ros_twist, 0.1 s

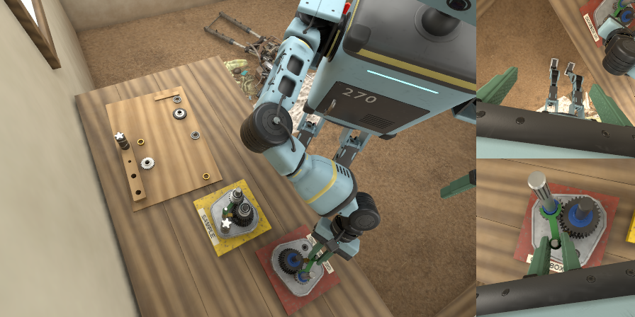R 534 -11 867, 48 -13 -87, -26 -97 0, 17. L 394 177 1181, 0 0 -100, 0 -100 0, 110. Base. Camera 724 -252 1624, -47 -9 -88, -34 93 9

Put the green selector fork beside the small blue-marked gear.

right_twist: {linear: {x: 0.006, y: 0.006, z: 0.030}, angular: {x: 0.00, y: 0.00, z: 0.00}}
right_gripper: {position: 0.000}
left_twist: {linear: {x: 0.000, y: 0.000, z: 0.000}, angular: {x: 0.00, y: 0.00, z: 0.00}}
left_gripper: {position: 0.110}
cmd_vel: {linear: {x: 0.000, y: 0.000}, angular: {z: 0.00}}
